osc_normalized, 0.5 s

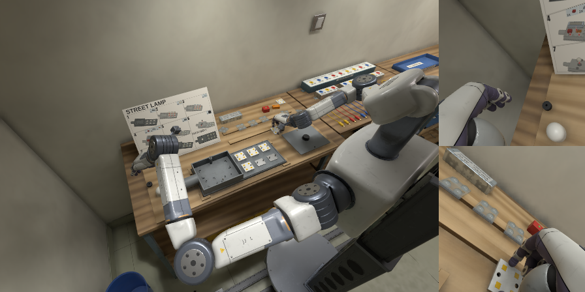R 540 -190 31, 21 -5 -98, 96 -19 21, 23, tips 15 20 124, 15 73 125, 6 44 74, -10 40 66, -22 39 59. L 542 512 202, 0 0 -100, -83 -55 0, 96, tips 15 12 123, 21 -106 124, 4 -106 125, -13 -107 122, -28 -104 102. Base. Camera -17 581 854, 57 -39 -72, -59 -80 -4

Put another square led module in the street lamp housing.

[0.000, 0.000, 0.000, 0.000, 0.000, 0.000, 0.93, 0.006, 0.095, -0.010, 0.009, -0.085, -0.015, 0.002, 0.001, -0.031, 0.001, -0.001, -0.028, 0.005, -0.001, -0.016, 0.000, 0.000, 0.000, 0.000, 0.000, 0.000, -1.00, 0.000, 0.000, 0.000, 0.000, 0.000, 0.000, 0.000, 0.000, 0.000, 0.000, 0.000, 0.000, 0.000, 0.000, 0.000, 0.000, 0.000, 0.000]
